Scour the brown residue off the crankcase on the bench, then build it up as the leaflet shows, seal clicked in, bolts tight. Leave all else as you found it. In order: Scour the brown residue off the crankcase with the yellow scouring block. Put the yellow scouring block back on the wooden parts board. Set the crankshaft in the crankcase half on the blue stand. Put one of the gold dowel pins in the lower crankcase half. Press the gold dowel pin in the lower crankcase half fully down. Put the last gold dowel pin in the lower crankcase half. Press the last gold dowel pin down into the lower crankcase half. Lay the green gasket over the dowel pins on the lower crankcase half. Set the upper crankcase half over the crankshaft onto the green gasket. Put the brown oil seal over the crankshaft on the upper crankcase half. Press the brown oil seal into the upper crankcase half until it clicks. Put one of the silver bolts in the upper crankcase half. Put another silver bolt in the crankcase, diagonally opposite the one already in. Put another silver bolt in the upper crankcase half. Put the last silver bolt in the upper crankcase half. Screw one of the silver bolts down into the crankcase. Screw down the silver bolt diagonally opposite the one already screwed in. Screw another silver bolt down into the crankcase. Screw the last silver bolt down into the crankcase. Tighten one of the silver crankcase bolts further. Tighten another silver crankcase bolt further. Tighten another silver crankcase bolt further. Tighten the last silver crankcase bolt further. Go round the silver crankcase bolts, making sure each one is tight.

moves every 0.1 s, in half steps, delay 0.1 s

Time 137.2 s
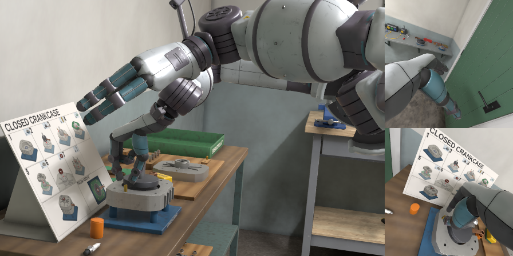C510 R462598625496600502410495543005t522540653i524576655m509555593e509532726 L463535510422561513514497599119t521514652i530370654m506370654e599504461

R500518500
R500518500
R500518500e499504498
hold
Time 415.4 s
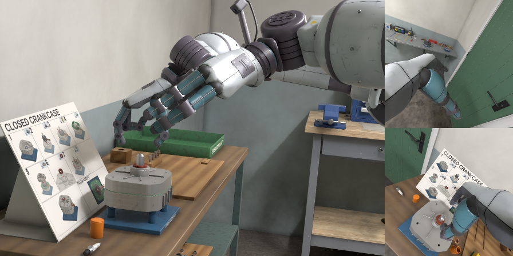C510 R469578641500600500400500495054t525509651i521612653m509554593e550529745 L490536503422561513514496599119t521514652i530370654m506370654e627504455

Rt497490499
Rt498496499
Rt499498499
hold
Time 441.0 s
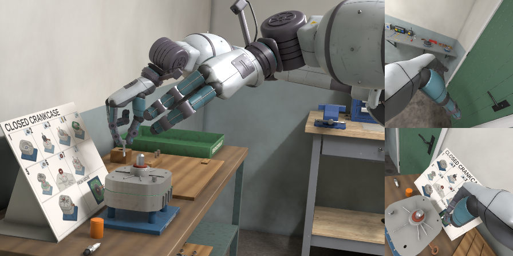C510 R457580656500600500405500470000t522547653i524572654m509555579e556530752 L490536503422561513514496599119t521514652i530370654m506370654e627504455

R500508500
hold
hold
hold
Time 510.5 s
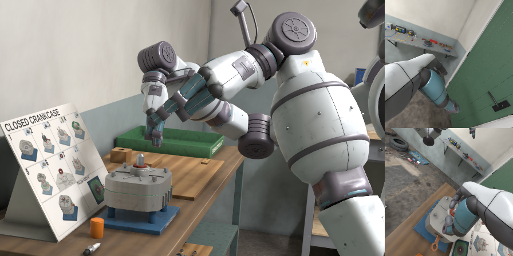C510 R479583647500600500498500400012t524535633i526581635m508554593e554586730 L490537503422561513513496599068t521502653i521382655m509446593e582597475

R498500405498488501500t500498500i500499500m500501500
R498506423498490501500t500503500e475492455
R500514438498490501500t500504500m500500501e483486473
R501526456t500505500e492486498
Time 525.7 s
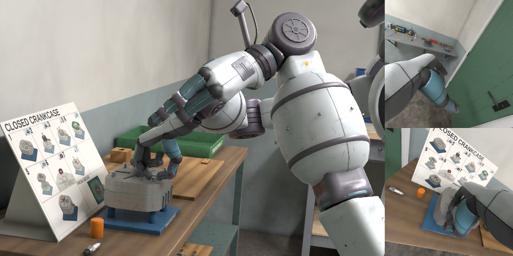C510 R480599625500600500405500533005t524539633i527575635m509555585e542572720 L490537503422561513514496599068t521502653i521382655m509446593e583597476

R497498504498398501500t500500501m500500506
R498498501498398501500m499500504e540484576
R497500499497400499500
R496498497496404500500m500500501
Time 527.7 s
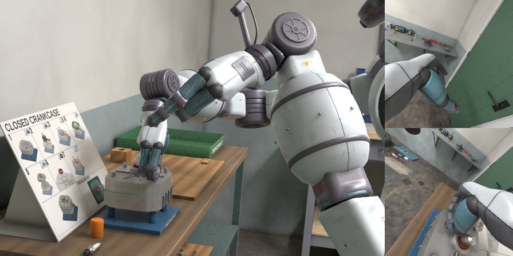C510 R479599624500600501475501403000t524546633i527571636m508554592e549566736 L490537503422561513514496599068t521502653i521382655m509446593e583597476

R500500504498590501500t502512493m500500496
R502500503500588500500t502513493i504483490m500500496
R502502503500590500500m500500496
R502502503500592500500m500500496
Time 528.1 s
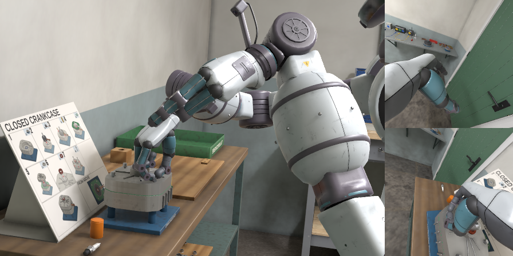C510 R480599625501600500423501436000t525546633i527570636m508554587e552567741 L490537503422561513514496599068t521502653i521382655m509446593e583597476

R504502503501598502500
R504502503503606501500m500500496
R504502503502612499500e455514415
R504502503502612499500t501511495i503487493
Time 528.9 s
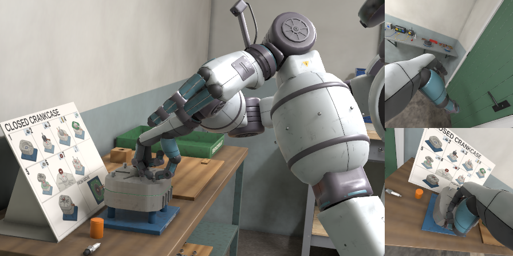C510 R480599625500600499410500544000t525545633i527570636m508554582e542571720 L490537503422561513514496599068t521502653i521382655m509446593e583597476

R500500500502502499500t500498500
R499500498502498499500t500497500i499503500
R497500499500466500500t500493500i499508500m500500503
R498500501500428500500i499507499m500500506e528484571
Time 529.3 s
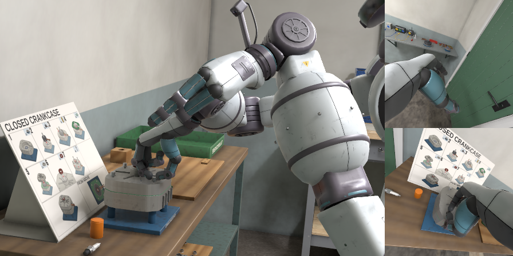C510 R480599625500600500410500543001t525542633i527573636m508555583e541570719 L490537503422561513514496599068t521502653i521382655m509446593e583597476

R497498504500404500500t500496500m500500507
R499498503498398501500m500500506e542484584
R498498501496400500500m500500504
R497498499496402500500
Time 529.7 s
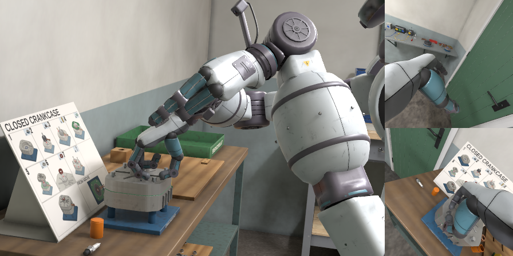C510 R480599625500600502402501480009t525537633i526579635m509554591e547567733 L490537503422561513514496599068t521502653i521382655m509446593e583597476

R496498497496406500500
R497500499496410500500m500500501
R497500499497412499500
R497498499497414499500e492494490
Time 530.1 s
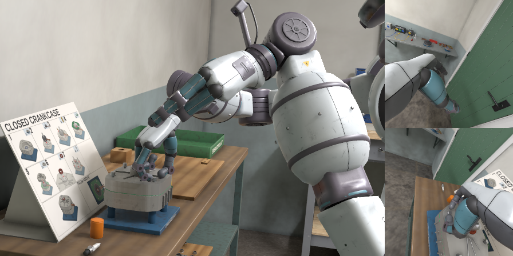C510 R480599624500600501434501425009t525537633i526579635m509554593e552565741 L490537503422561513514496599068t521502653i521382655m509446593e583597476

R496498497497416499500
R498498497497414499500
R500502496499414498500t499501501i500499500
R499500498499440498500t500504501i501495500
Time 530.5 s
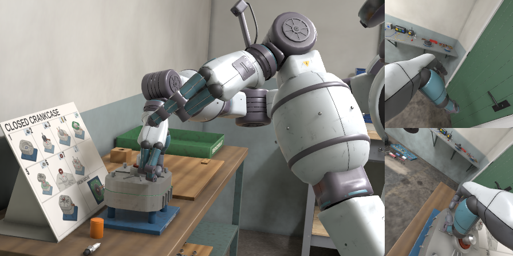C510 R480599624500600500488500401009t525537633i526579635m509554593e549565737 L490537503422561513514496599068t521502653i521382655m509446593e583597476

hold
Rt500504500i501495500
Rt500503500i501495500
R500500500500502500500i500495500
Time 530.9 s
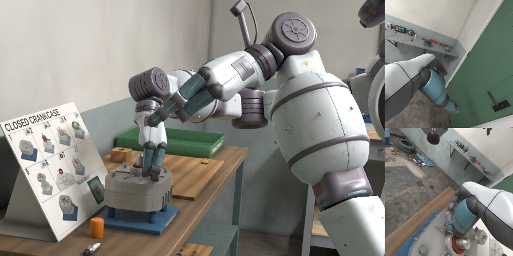C510 R480599624500600500507500400002t524541634i527574635m509554593e546566731 L490537503422561513514496599068t521502653i521382655m509446593e583597476

R499500498500506500500t500503500i500495500
R500500500500532500500t500504500i499500500
R499500503500564500500t500504500i500501500e526490547
R501500506500582500500t500503498i501496498m500500499e530494550
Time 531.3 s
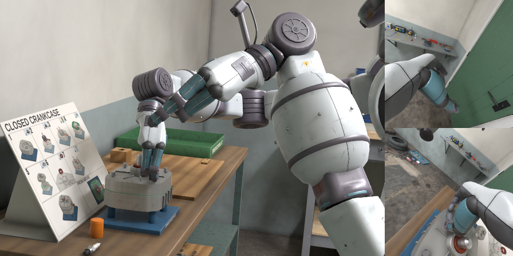C510 R479599624500600500492500400000t524544634i527570636m509554593e547566733 L490537503422561513514496599068t521502653i521382655m509446593e583597476

R502500503498586501500m500500498
R501502502498586501500i501493497m500500497e519508526
R501502502500586500500t501502499i501493497m500500496
R502502503500586500500t501503499
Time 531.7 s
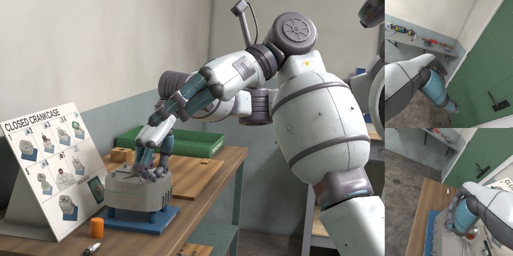C510 R479599624501600500437500422000t524545633i527570636m509554591e552565741 L490537503422561513514496599068t521502653i521382655m509446593e583597476

R502502503501588502500t501504499i501493497m500500497
R504502503501594502500m500500497
R504504503503600501500t500505498i501492496
R504504500502608499500m500500498e457510423
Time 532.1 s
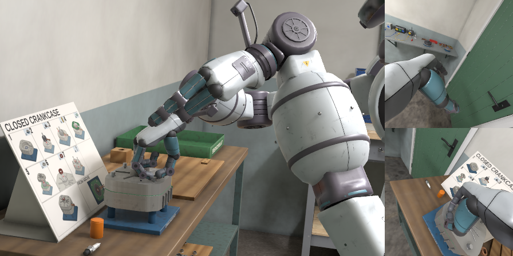C510 R480599625500600499403500475000t525545633i527570636m509554586e550567738 L490537503422561513514496599068t521502653i521382655m509446593e583597476

R504504500502614499500t501506497i502491495
R504502500503592501500m500500499
R502502499504550500500t501508497i502490495m500500498
Rt501509496
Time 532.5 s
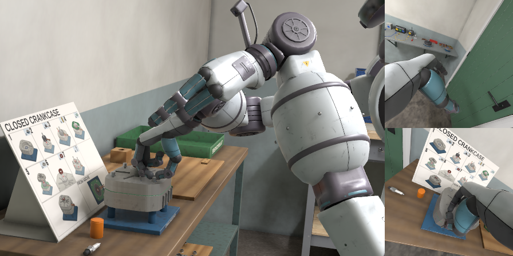C510 R480599625500600498409500541000t525545633i528569636m509554585e543570722 L490537503422561513513496599068t521502653i521382655m509446593e583597476

hold
Rt501510496i502489494m500500499
Rt501508497i502491495
Rt500503499i500497499e497486502
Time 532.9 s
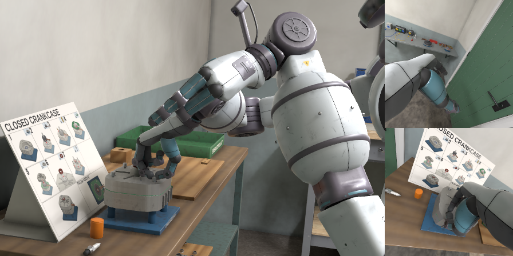C510 R480599625500600500410500543000t525545633i527569636m509554583e542570720 L490537503422561513514496599068t521502653i521382655m509446593e583597476

R502504499500502500500t500499500i500501500m500500501e495478503
hold
R500504500502502499500t500498500i500501500
R500502500t500498500i500501500
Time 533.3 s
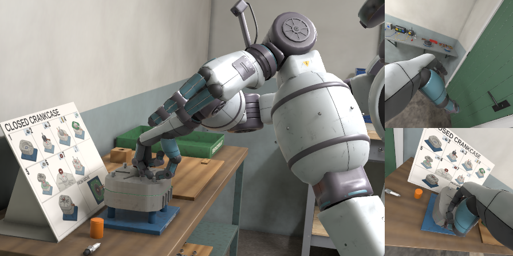C510 R481599625500600500410500544000t525544633i527570636m509554584e541568720 L490537503422561513514496599068t521502653i521382655m509446593e583597476

R499500498500496500500t500496500i499504500
R499500498500462500500t500493500i499510499m500500502
R498500501500426500500i499510499m500500505e531484572
R497498504498404501500t500497500i500505499m500500507
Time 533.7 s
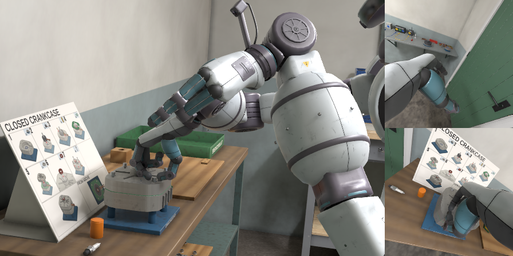C510 R480599625500600501404500530006t524539633i526576635m509554585e542567722 L490537503422561513514496599068t521502653i521382655m509446593e583597476

R499498503497398499500i500501500m500500506
R498500501497400499500t500501500m500500504e542490571
R496498497496402500500
R496498497496408500500i500499500
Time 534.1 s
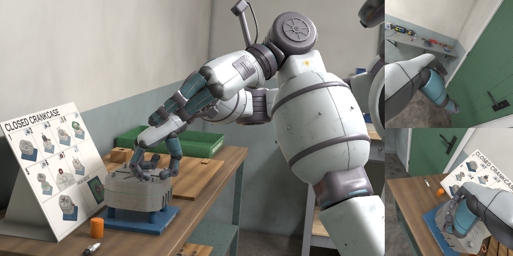C510 R480599625500600502408501462009t524537633i526579635m509554592e549564737 L490537503422561513514496599068t521502653i521382655m509446593e583597476

R497500499496412500500
R497500499497416499500
R497500499497416499500
R498498497497414499500
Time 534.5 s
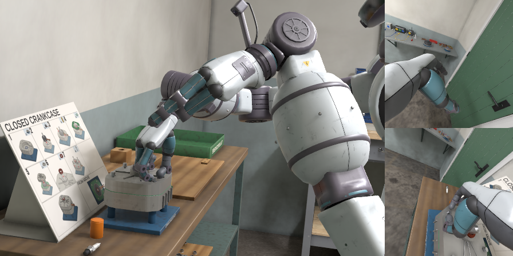C510 R480599625500600501446501416009t524538633i526579635m509554592e552563742 L490537503422561513514496599068t521502653i521382655m509446593e583597476

R498500497497412499500
R500500496499414498500i500499500
R500500496499442498500t500504500i500496500e473500460
R501498497499474498500i500495500
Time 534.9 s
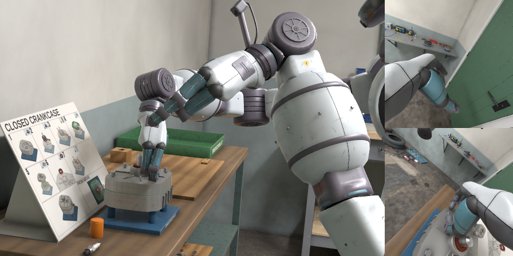C510 R480599624499600500502500400008t524538633i526578635m509554592e548564734 L490537503422561513513496599068t521502653i521382655m509446593e583597476

Rt500504500
R501498502500502500500t500503500i501495500
Rt500503500i501495500
R500502500500506500500t500503500
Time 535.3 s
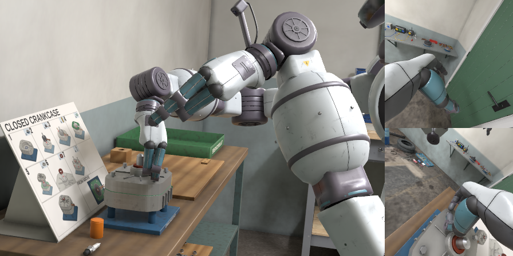C510 R480599624500600500506500400001t524542633i527572635m509554592e546564732 L490537503422561513514496599068t521502653i521382655m509446593e583597476

R500502500502532499500t500503500i499500500
R499502503502564499500t500504500i500501500
R500500504500582500500t500502499i500497499
R502500503498586501500i501496498m500500498e529502539
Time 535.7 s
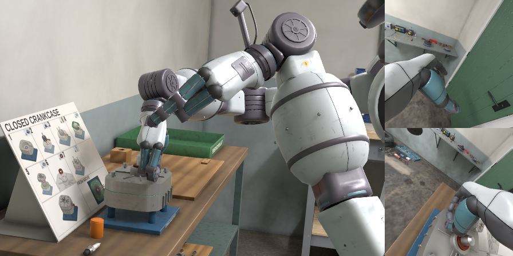C510 R479599624501600501477501403000t524545633i527571635m509554592e548563736 L490537503422561513514496599068t521502653i521382655m509446593e582597476

R501502502498586501500i501494498m500500497
R501502502498586501500t500501499m500500497
R502502503500586500500t501503499m500500497
R502502503501586502500
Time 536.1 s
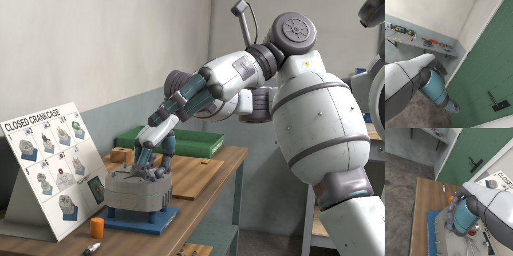C510 R480599624501600500426500433000t524545633i527570636m509554589e552563742 L490537503422561513514496599068t521502653i521382655m509446593e583597476

R502504503501594502500t501504499i501494497m500500498
R504504503501602502500t501504498m500500498e468510447
R503504501502608499500t500505498i501493496m500500498
R504502500503614498500i501492496m500500498e448512403
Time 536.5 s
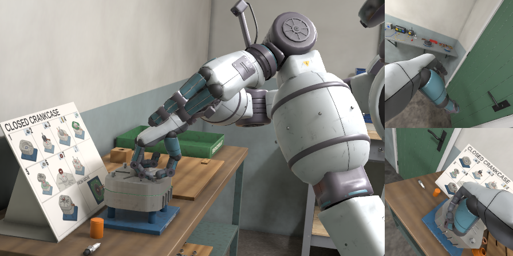C510 R480599625500600499400500493000t525545633i527570636m509554587e549565736 L490537503422561513514496599068t521502653i521382655m509446593e583597476

R504502500504594500500t500503499i501496498m500500499e456508412
R502502499504552500500t500501500i500501500m500500501e473490451
Rt500499500
Rt501499500i500502500
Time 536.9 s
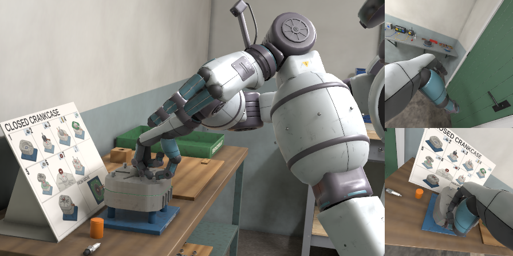C510 R480599625500600499410501544000t524545633i527570635m509554586e541567721 L490537503422561513514496599068t521502653i521382655m509446593e582597476

R501502502502502499500t501498500
Ri500502500
R499500498501480502500t500495500i499505500
R497500499501442502500t500494500i499507500m500500503e521482555
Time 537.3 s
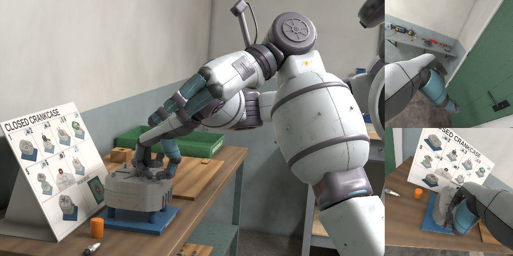C510 R481599625500600499410501544000t525543633i527572635m509554587e541566721 L490537503422561513514496599068t521502653i521382655m509446593e583597476

R497500502500412500500m500500504
R499498503499400498500m500500505e543482586
R498498501497400499500
R497498499496402500500
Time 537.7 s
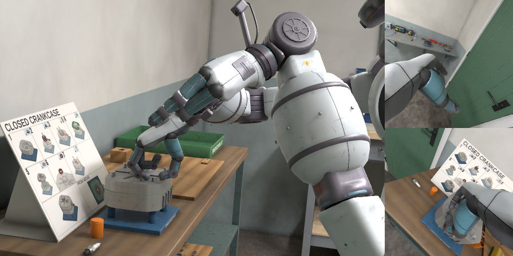C510 R480599625501600502401501487008t525538633i526579636m509554591e546562733 L490537503422561513514496599068t521502653i521382655m509446593e583597476

R497500499496404500500e531492547
R497500499496410500500t499500501
R497498499496414500500
R499500498497416499500
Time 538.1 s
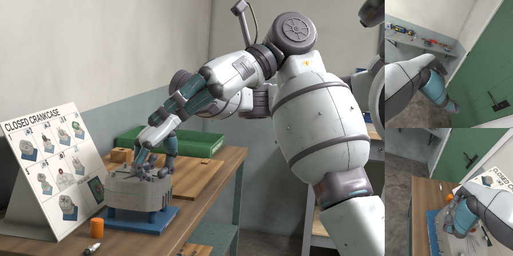C510 R480599625500600501429501430009t524537633i526579636m509554592e552560742 L490537503422561513514496599068t521502653i521382655m509446593e583597476

R496498497497416499500
R497498495497414499500
R500502496499410498500
R500498496499424498500t500503500i500497500
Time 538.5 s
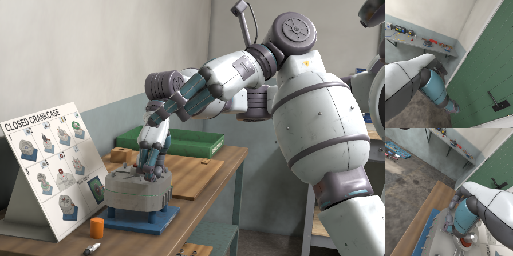C510 R479599624499600500481500402009t524538634i526579636m509554592e550561739 L490537503422561513514496599068t521502653i521382655m509446593e583597476

R499498498499458498500t500505500i500495500
R500498500i500495500
Rt500504500i501495500
R502500499500502500500i501495500
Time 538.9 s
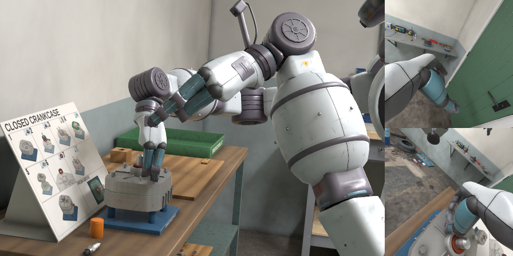C510 R479599624500600500507500400003t524542634i527575636m509554592e546563732 L490537503422561513514496599068t521502653i521382655m509446593e583597476

Rt500503500i501495500
R498502501500518500500t500503500i500495500e507492517
R499502503500550500500t500504500i500499500
R500500504500576500500t501504497i501495497m500500499
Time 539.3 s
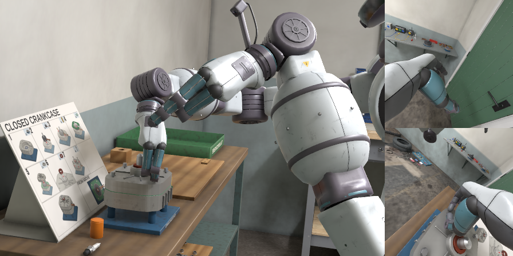C510 R479599624500600500498500400000t524544634i527570636m509554592e546562733 L490537503422561513514496599068t521502653i521382655m509446593e583597476

R500500504500586500500t501509495i502490494m500500496
R502502503498586501500t502513492i503484490e522502531
R501502502498584501500m500500496
R504502503498586501500t502513493i503483490m500500496
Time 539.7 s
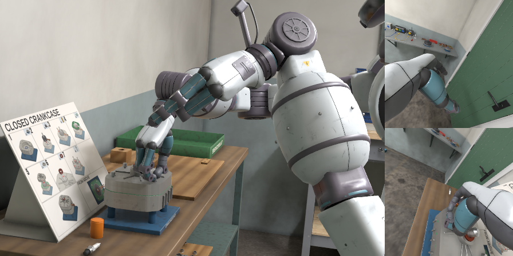C510 R479599625500600500443500418000t525546633i530570636m509554589e551560741 L490537503422561513514496599068t521502653i521382655m509446593e583597476

R503502501500588500500m500500496
R503502501500590500500m500500496
R504502503501598502500m500500496
R504502503503606501500e461508435
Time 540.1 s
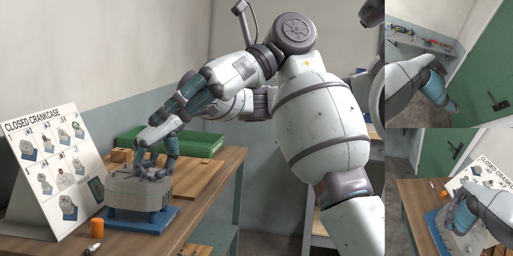C510 R480599625501600499406500466000t525545633i527570636m509555584e551562740 L490537503422561513514496599068t521502653i521382655m509446593e583597476

R503502501502612499500m500500496
R503502501502608499500e451510404
R503502501503572501500
R502502499503532501500t501514493m500501499
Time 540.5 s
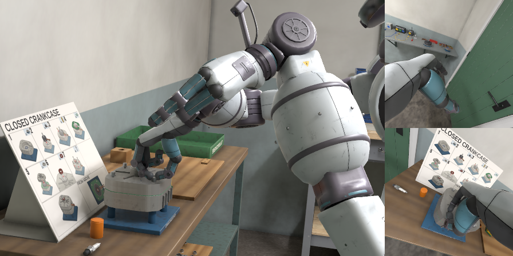C510 R480599625500600498407501538000t525545633i527569636m509555580e543565725 L490537503422561513513496599068t521502653i521382655m509446593e583597476

hold
R501502502
hold
Rt501507497i502492495
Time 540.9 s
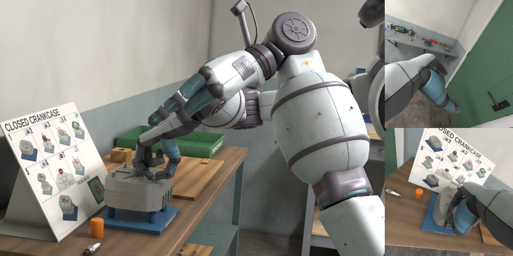C510 R480599625500600499410500544000t525545633i527569636m509555579e541565721 L490537503422561513514496599068t521502653i521382655m509446593e583597476

R501502502502500499500t500499500i500499500e497484504
Ri500501500e497480502
R501502502500502500500
Rt500499500i500502500
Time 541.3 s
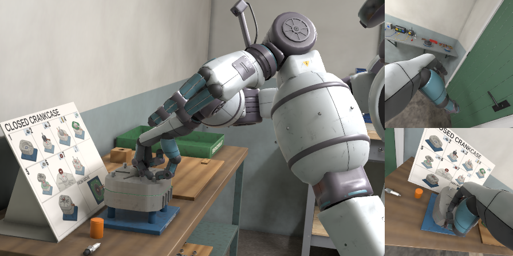C510 R480599625500600500410500544000t525544633i527570636m509555579e540563721 L490537503422561513514496599068t521502653i521382655m509446593e583597476

R500502500500502500500t500498500i500502500
R498500501500480500500t500494500i499506500m500500501
R497500499500442500500t500492500i499509499m500499506e523484554
R498498501500412500500t500494500i499507499m500500507
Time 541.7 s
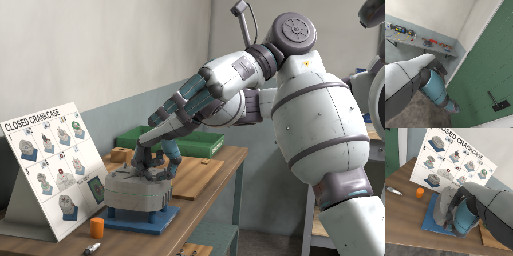C510 R480599625500600500407500536004t525541633i527574636m509555579e541563722 L490537503422561513514496599068t521502653i521382655m509446593e583597476

R498498501498400501500t500498500i500503499m500500507e542484584
R498498501498400501500m500500507
R497498499496402500500m500499506
R496496497496406500500m500499505e530492545
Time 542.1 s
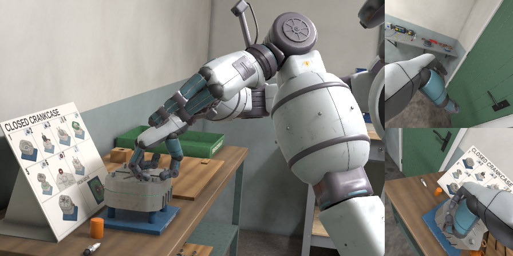C510 R480599625500600502405501470010t525537633i526579635m509555589e548559737 L490537503422561513514496599068t521502653i521382655m509446593e583597476

R497500499496410500500
R497498499496414500500
R496500497497416499500
R495498496497418499500
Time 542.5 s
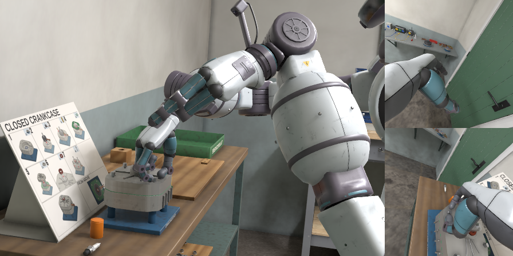C510 R480599625500600501440501420009t525537633i526579635m509554592e552558743 L490537503422561513514496599068t521502653i521382655m509446593e583597476

R497498495497418499500
R500500496499416498500
R501498497499422498500t500502500i500498500
R501498497499452498500t499504500i500495500e478500464
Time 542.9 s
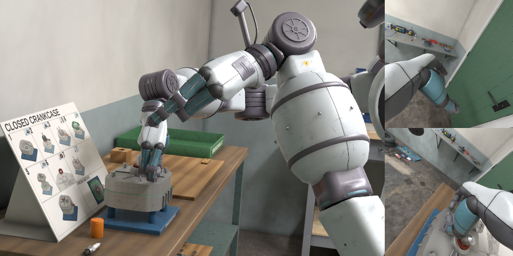C510 R480599624500600500493500400009t525537633i526579635m509554593e548561737 L490537503422561513514496599068t521502653i521382655m509446593e583597476

hold
R500500500500500500500t500503500i501495500
Rt500502500i500495500
R500500500500502500500t500502500i500495500
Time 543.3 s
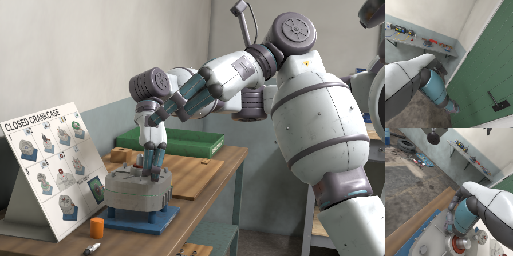C510 R480599624500600500507500400003t524541633i527574635m509554593e546561733 L490537503422561513514496599068t521502653i521382655m509446593e583597476

R500500500500512500500t500503500i500495500
R498500501500540500500t500504501i500501500
R500500504500568500500i500501500
R501500506500582500500t500501499i500498499
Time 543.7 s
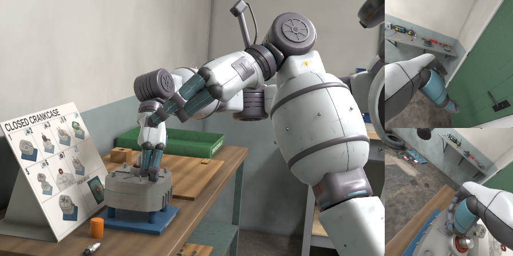C510 R479599624500600500495500400000t524544633i527570636m509554593e547561736 L490537503422561513514496599068t521502653i521382655m509446593e583597476

R502500503500584500500t501501498i501494498m500500498e524496535
R501500502500582500500m500500497
R499502503498582501500t501502499m500500497
R502502503499584503500t500503499i501494497m500500497
